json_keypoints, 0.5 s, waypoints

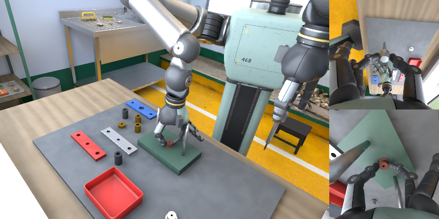R 478 -228 57, 0 0 -100, -62 79 0, 20, tips 0 -20 145, 23 103 129, 0 17 147, -23 102 129. L 542 32 296, 1 -1 -100, 93 -38 1, 20, tips 0 21 145, 23 -78 145, 0 -17 146, -23 -78 145. Base. Camera 1009 -86 532, -80 -26 -54, -36 93 8
{"right": {"points": [478.1, -227.5, 177.1, 490.3, -243.3, 57.1, 465.5, -211.9, 57.1], "thumb": [0.0, -20.5, 145.1], "index": [23.0, 102.6, 128.8], "middle": [0.0, 17.2, 146.8], "ring": [-23.0, 102.5, 129.4]}, "left": {"points": [541.5, 33.1, 415.9, 561.0, 24.5, 296.1, 523.8, 39.7, 295.7], "thumb": [0.0, 20.6, 144.6], "index": [23.0, -77.9, 144.8], "middle": [0.0, -17.3, 146.2], "ring": [-23.0, -78.0, 144.7]}, "base": [0.0, 0.0, 0.000]}

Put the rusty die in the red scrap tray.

{"right": {"points": [488.1, -229.8, 258.5, 493.6, -239.6, 138.6, 482.5, -221.1, 138.5], "thumb": [0.0, -6.0, 139.8], "index": [23.0, 90.3, 138.9], "middle": [0.0, -3.6, 138.3], "ring": [-23.0, 92.3, 138.0]}, "left": {"points": [541.3, 33.0, 416.4, 553.9, 27.2, 296.5, 530.5, 36.7, 296.3], "thumb": [0.0, 7.6, 139.6], "index": [23.0, -78.8, 144.6], "middle": [0.0, 2.4, 137.4], "ring": [-23.0, -78.8, 144.6]}, "base": [0.0, 0.3, 0.000]}
